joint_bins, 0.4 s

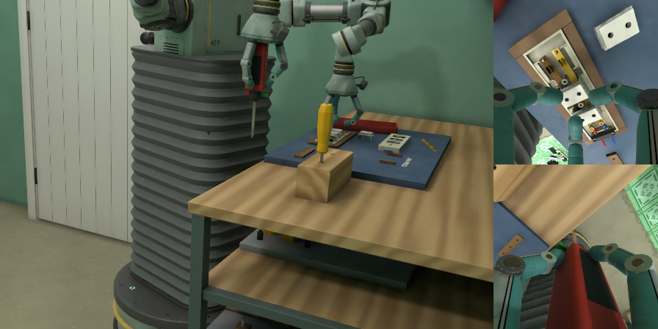R joints 112 46 -104 104 -111 112 -19, 470 -253 1017, -5 -4 -100, -78 -62 6, 37, tips 0 -23 144, 25 12 146, -27 11 146. L joints 97 41 -112 122 -119 86 74, 412 179 860, 0 0 -100, 95 33 0, 34, tips 0 25 132, 21 -12 133, -22 -13 133. Torso joints 335. Base. Camera 1322 -1196 1180, -65 71 -27, 72 69 6

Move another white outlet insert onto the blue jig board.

128 128 128 128 128 128 128 40 128 128 128 128 128 128 128 128 128 119 127 126 126 120 123 132 60 128 128 128 128 128 128 128 128 128 128 128 128 128
